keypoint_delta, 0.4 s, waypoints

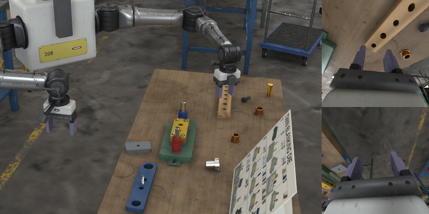R -315 867 1393, -1 100 0, -99 -1 17, 72. L 288 901 1753, -1 100 0, 93 1 36, 47. Base. Camera 1003, 1 49 87, 100 -3 0

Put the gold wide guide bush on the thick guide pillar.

R504500500502499500502499500 L504497500502500500502501500 B557562498
